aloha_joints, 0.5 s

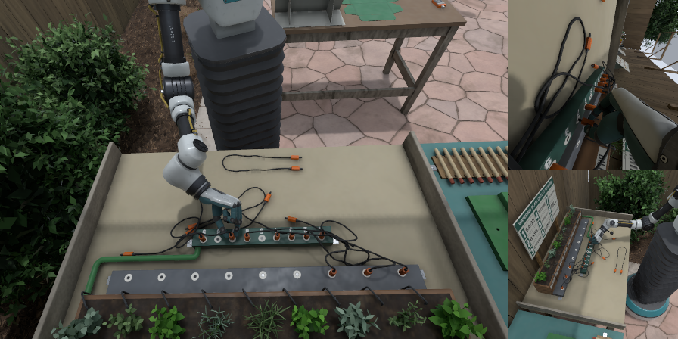R joints 18 12 82 52 -51 -114, 614 -235 61, 81 -13 -57, 15 99 -1, 4, tips 15 31 125, 16 56 126, 7 45 64, -10 42 57, -22 41 53. Torso joints 455. Base. Camera 893 -241 758, -54 16 -83, 35 94 -4
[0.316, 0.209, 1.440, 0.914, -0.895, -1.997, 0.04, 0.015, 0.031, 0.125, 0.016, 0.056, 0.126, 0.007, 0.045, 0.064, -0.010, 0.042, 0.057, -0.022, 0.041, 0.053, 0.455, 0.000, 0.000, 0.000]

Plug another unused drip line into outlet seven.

[0.316, 0.206, 1.415, 0.922, -0.880, -2.024, 0.00, 0.018, 0.047, 0.119, 0.019, 0.040, 0.120, 0.007, 0.045, 0.063, -0.011, 0.043, 0.056, -0.022, 0.042, 0.051, 0.455, 0.000, 0.000, 0.000]
